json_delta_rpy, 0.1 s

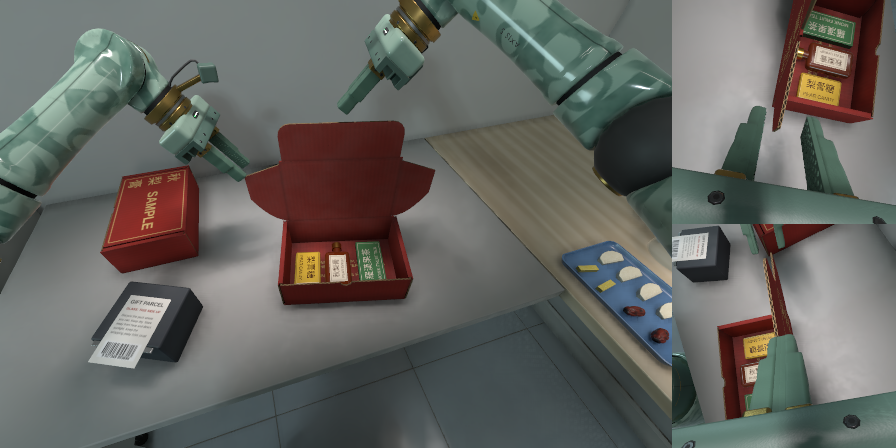R 595 -17 334, -4 64 -77, 100 6 0, 0. L 575 174 226, 2 -59 -81, -100 -5 2, 30. Base. Head 0 48. Camera 147 0 548, 67 0 -74, 0 -100 0

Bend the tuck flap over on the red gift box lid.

{}
